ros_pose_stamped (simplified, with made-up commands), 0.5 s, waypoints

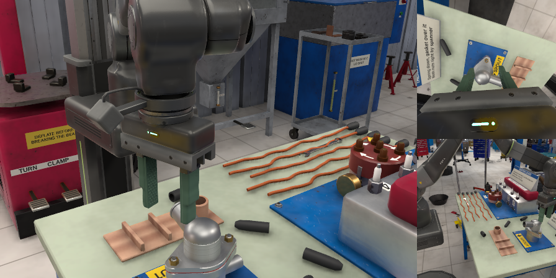R 621 -306 173, 0 0 -100, -97 -23 0, 52. Camera 1006 -579 465, -69 61 -39, 66 75 1
pose: {position: {x: 0.6205, y: -0.3055, z: 0.1733}, orientation: {x: 0.785, y: -0.620, z: 0.000, w: 0.002}}
gripper: {position: 0.0524}

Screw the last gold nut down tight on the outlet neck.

pose: {position: {x: 0.6208, y: -0.3048, z: 0.2291}, orientation: {x: 0.785, y: -0.619, z: -0.001, w: 0.003}}
gripper: {position: 0.0804}
